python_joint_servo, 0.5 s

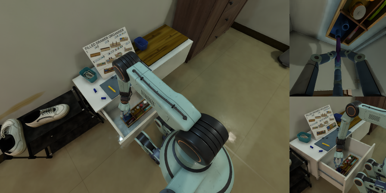R joints 1 67 88 47 34 135, 415 92 127, -21 40 -89, -98 -4 21, 8, tips 0 -11 147, 12 6 146, -10 6 146. Torso joints 3. Base. Camera 71 167 1048, 34 -32 -89, -68 -73 0
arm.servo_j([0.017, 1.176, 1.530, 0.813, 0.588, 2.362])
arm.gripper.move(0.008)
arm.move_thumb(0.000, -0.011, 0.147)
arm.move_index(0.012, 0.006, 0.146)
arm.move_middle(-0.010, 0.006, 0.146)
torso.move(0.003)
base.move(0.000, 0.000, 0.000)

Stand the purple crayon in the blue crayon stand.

arm.servo_j([0.013, 1.182, 1.527, 0.821, 0.572, 2.356])
arm.gripper.move(0.000)
arm.move_thumb(0.000, -0.003, 0.143)
arm.move_index(0.002, 0.001, 0.141)
arm.move_middle(-0.001, 0.000, 0.141)
